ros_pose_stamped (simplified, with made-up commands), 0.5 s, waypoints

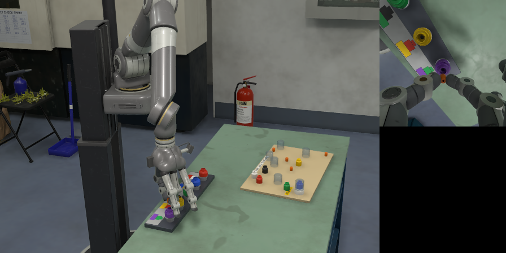R 281 -512 921, 1 -2 -100, 66 -75 2, 6, tips 0 -15 175, 30 96 176, 0 14 177, -30 95 176. Base. Camera 561 -1900 1718, -14 92 -37, 99 13 -3
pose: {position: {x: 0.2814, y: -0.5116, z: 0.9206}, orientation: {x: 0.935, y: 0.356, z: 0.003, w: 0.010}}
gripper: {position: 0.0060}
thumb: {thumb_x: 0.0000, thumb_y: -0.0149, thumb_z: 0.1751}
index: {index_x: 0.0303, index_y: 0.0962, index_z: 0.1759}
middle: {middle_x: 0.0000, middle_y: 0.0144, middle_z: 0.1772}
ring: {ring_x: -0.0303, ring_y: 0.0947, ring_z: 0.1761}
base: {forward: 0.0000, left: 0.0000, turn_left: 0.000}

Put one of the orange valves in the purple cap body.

pose: {position: {x: 0.2819, y: -0.5118, z: 0.8927}, orientation: {x: 0.935, y: 0.355, z: 0.005, w: 0.019}}
gripper: {position: 0.0000}
thumb: {thumb_x: 0.0000, thumb_y: -0.0034, thumb_z: 0.1711}
index: {index_x: 0.0303, index_y: 0.0953, index_z: 0.1758}
middle: {middle_x: 0.0000, middle_y: -0.0044, middle_z: 0.1693}
ring: {ring_x: -0.0303, ring_y: 0.0944, ring_z: 0.1762}
